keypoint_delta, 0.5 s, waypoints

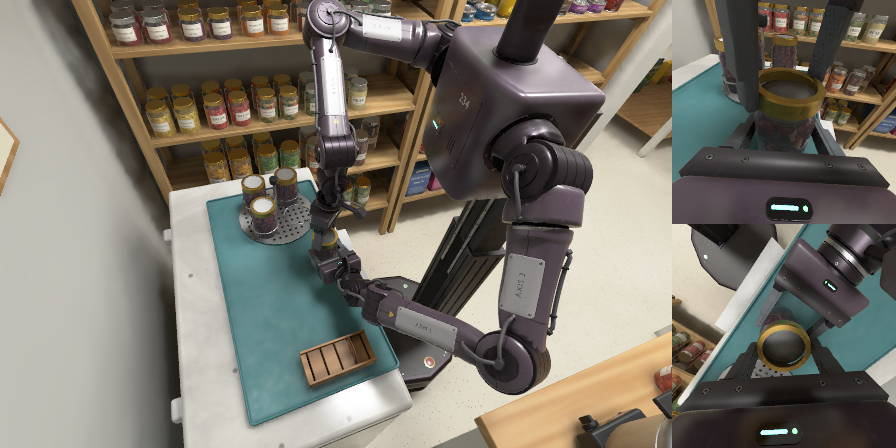R 18 742 572, -4 100 -4, -42 -6 -91, 73. L 20 803 570, -42 33 84, 90 0 44, 75. Base. Camera 1729, 5 77 64, 100 -7 0

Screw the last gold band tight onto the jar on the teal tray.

R496506495505496501512506517 L500500500491501495509501504 B500500500
